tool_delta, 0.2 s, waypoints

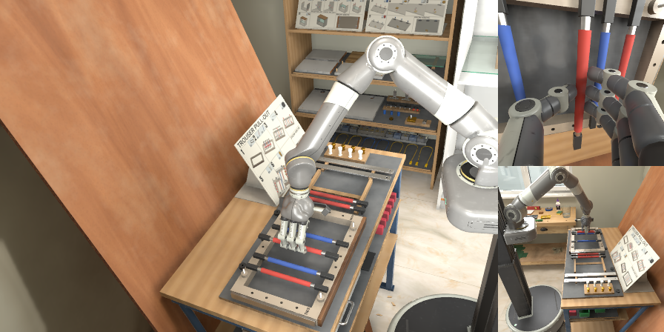R 21 1098 1095, -11 97 -23, -44 -26 -86, 11, tips 0 -18 175, 30 16 178, 0 16 178, -30 16 178. Base. Camera 2060, -7 58 81, 99 12 0

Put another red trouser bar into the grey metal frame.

R500496519500500500489t500511495i500495498m500493497r500494498 B500500500
